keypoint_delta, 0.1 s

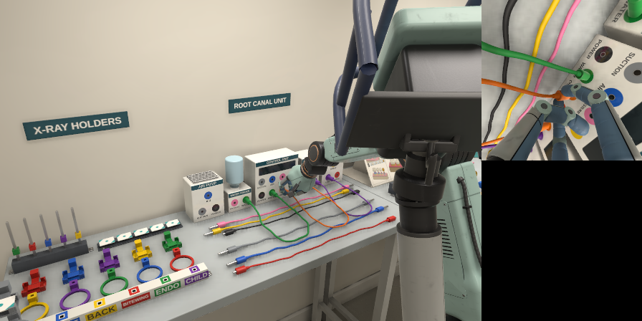R 160 509 1013, -31 77 56, -38 -64 66, 19, tips 0 28 101, 12 1 144, -13 1 145. Base. Camera 553, -1 36 93, 100 2 0

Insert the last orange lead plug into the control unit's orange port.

R498503503494491510505509490t500500500i480496489m520496489
